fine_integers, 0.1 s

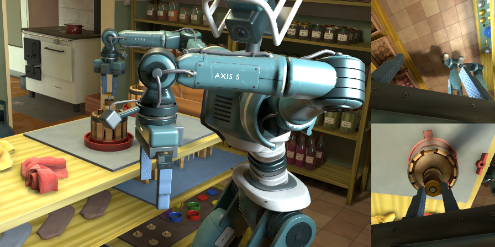R 324 -587 1022, 0 0 -100, -82 58 0, 30. L 410 430 1100, 0 0 -100, 0 -100 0, 110. Base. Camera 603 1144 1446, -31 -90 -29, -95 31 6
32440,-58726,102244,14462,-27860,40,2979,40961,42970,109967,-31410,-12,-1,11000,0,0,0

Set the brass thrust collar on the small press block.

32439,-58727,101594,14457,-27866,45,23,40961,42969,109965,-31411,-13,0,11000,-7,-27,2
